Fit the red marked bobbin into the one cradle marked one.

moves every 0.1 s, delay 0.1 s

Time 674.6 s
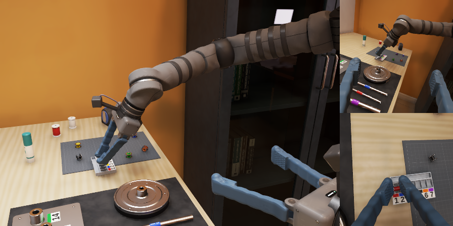C520 R449610448448586504465474590010e540543505 L530567367445507583583493555124e636571268

hold
R500500500
hold
R500501501
R500504501
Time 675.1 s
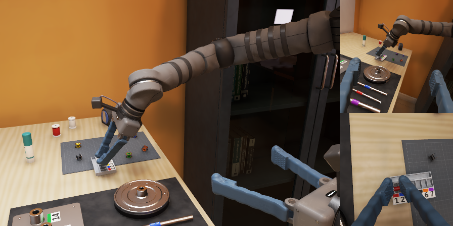C520 R449610448448586505465474590010e540543505 L530567367445507583583493555124e636571268

R500506501
R500507500
R500507499
R500507500
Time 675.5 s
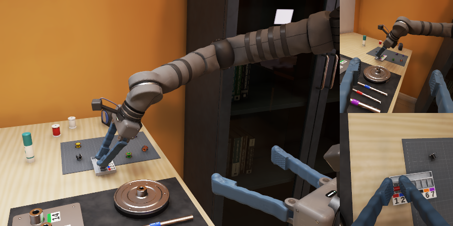C520 R449612449448586505465474590010e540544504 L530567367445507583583493555124e636571268

R500507500
R500507500
R500506499499500500500
R501504498497500499500
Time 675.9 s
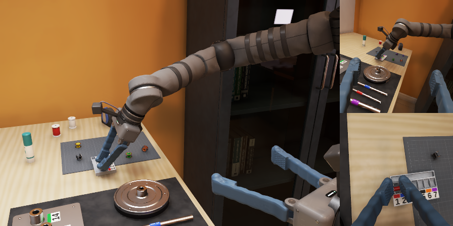C520 R449614449449586505465474590010e541545504 L530567367445507583583493555124e636571268

R501502498494500498500
R500501500491500497500
R500502501488500495500
R499504502486500494500
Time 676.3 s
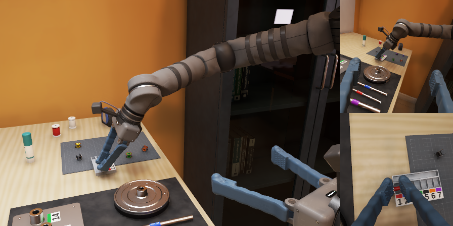C520 R449615448451587498465483592010e542546506 L530567367445507583583493555124e636571268

R499503502486500495500
R499503502488500496500
R500503502491500497500
hold
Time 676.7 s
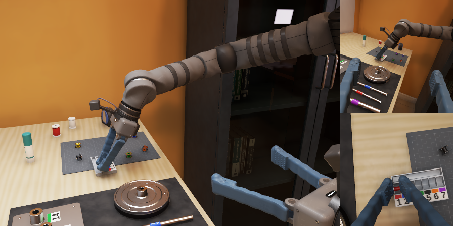C520 R449616449456589485464498593010e544548508 L530567367445507583583493555124e636571268

R500501500
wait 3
R500500500500500500509
hold
hold
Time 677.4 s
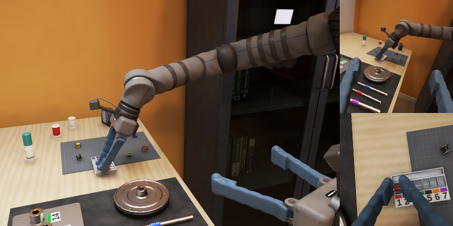C520 R449616449457589483464500593010e544548508 L530567367445507583583493555124e636571268

hold
hold
hold
R500499500
R500494500
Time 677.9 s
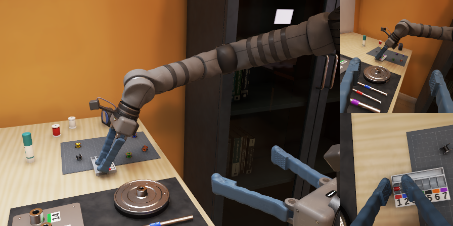C520 R449616449457589483464500593019e544548508 L530567367445507583583493555124e636571268

R500486500501500501519
R500473500502501502500
R500463500504502503538
R499456501506504504500
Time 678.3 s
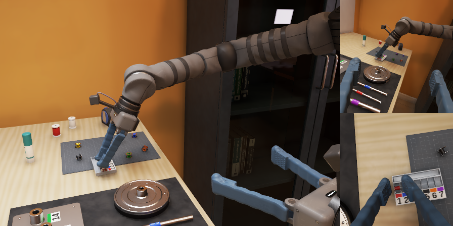C520 R449609449455588485465498594038e544545510 L530567367445507583583493555124e636571268

R499455502508505505538
R499461502507505505500
R499471501506504504500
R500483500
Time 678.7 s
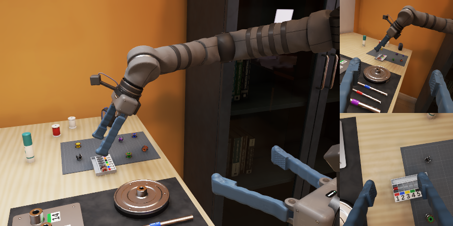C520 R449596450449586495470488595076e542538511 L530567367445507583583493555124e636571268

hold
hold
R500500500
hold
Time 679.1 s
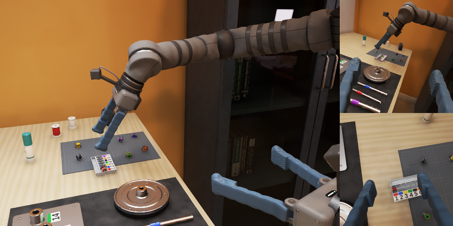C520 R449594449449586496471487595076e542537510 L530567367445507583583493555124e636571268

hold
hold
hold
hold
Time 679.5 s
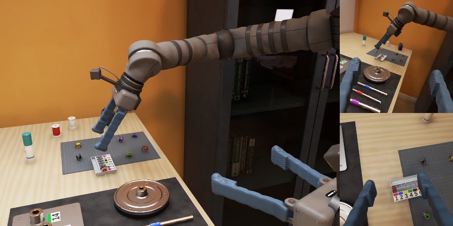C520 R449594449449586496471487595076e542537510 L530567367445507583583493555124e636571268

hold
hold
hold
hold
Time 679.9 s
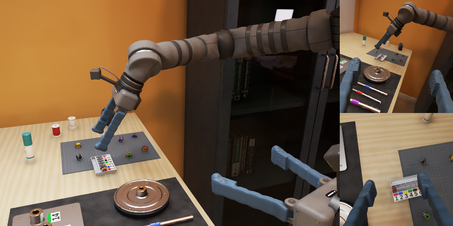C520 R449594449449586496471487595076e542537510 L530567367445507583583493555124e636571268

done
